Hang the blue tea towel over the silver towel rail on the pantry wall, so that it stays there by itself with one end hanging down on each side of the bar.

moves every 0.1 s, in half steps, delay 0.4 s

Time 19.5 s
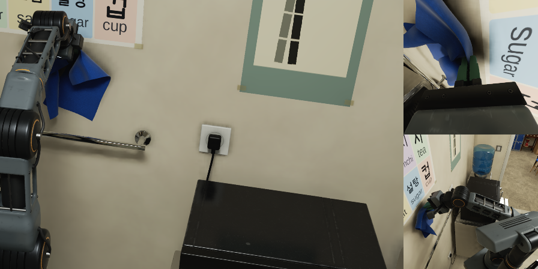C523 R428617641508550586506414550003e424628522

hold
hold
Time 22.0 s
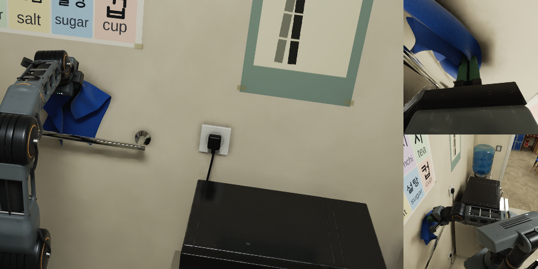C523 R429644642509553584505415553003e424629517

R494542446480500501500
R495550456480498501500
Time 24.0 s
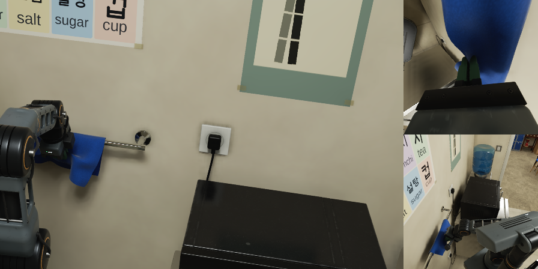C523 R427687620505582557508443582003e424631509

hold
hold
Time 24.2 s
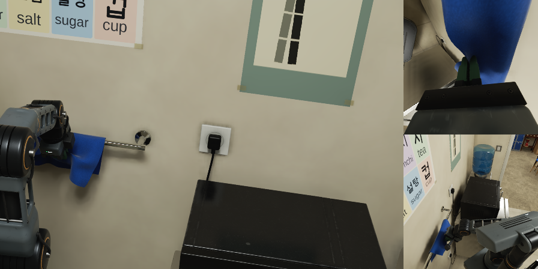C523 R427687620505582557508443582003e424631509

hold
hold
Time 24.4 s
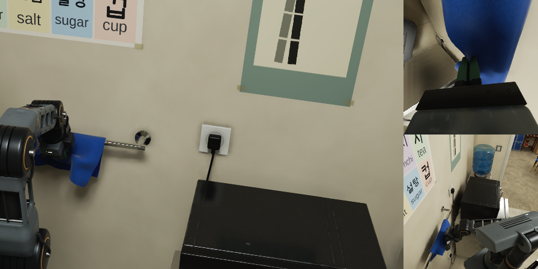C523 R427687620505582557508443582004e424631509

R501496498500500500505
R499488488498500501500
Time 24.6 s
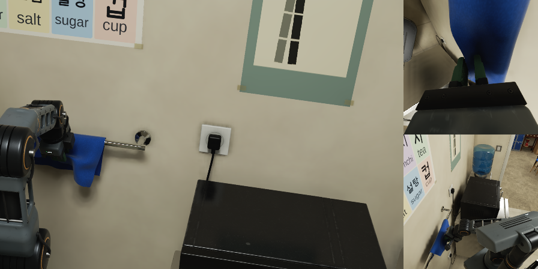C523 R427687620505582557508443582021e424631509

R498476478494500500515
R497462464490500501500
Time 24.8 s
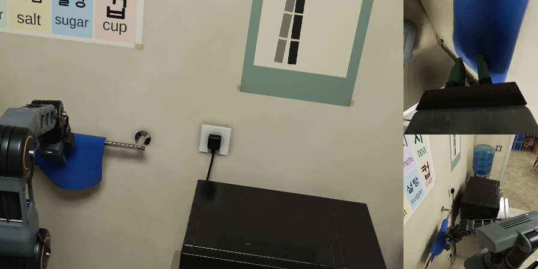C523 R427687620505582557508443582026e424631509

R497448457488500501539
R495430458484500502500
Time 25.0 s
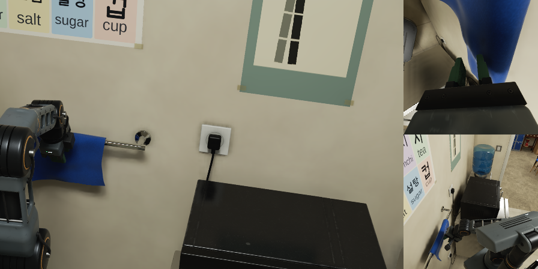C523 R427686620505582557508443582026e424632509

R496420462482500501540
R496416468480500501536
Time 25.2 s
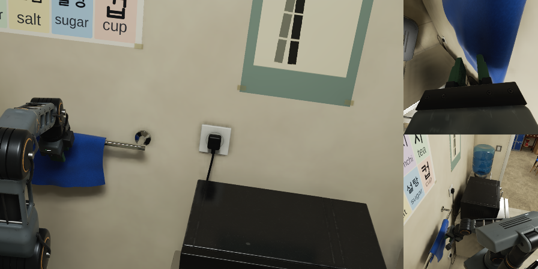C523 R426684618505583555508444583026e424632507

R497424472482500503535
R499444480486500502500
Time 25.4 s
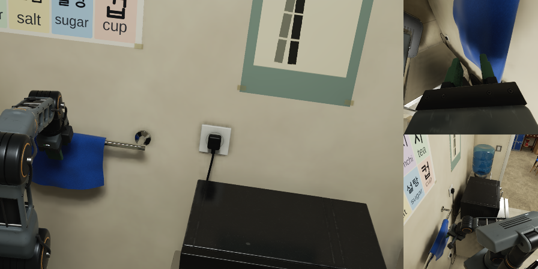C523 R426679613505585552508448585041e424634503

R499468490
R501486496496500501500
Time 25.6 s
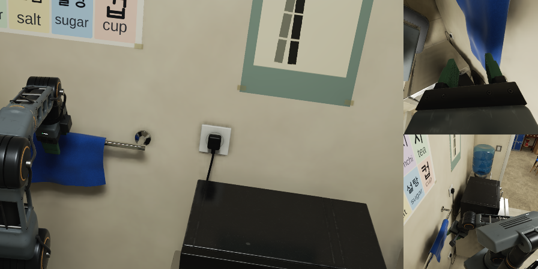C523 R426671609505588546508453588059e424634502

hold
hold
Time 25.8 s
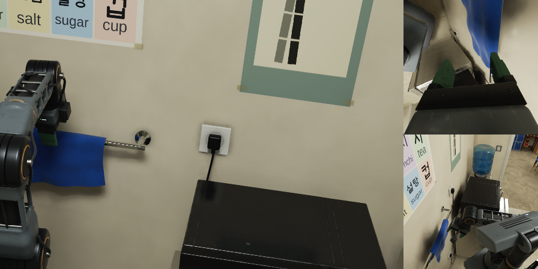C523 R425662606504591541509459591077e424634503

hold
hold
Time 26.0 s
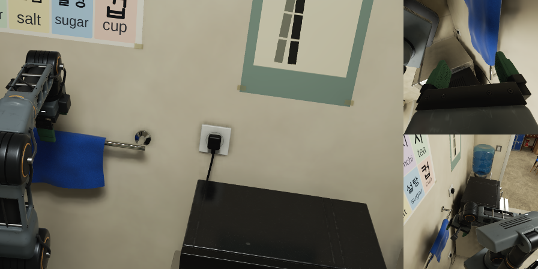C523 R425658605504592538509462592094e424633504

hold
hold
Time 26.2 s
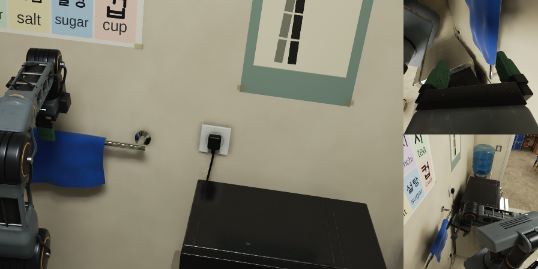C523 R425658604503593537509463592094e424633505

hold
hold
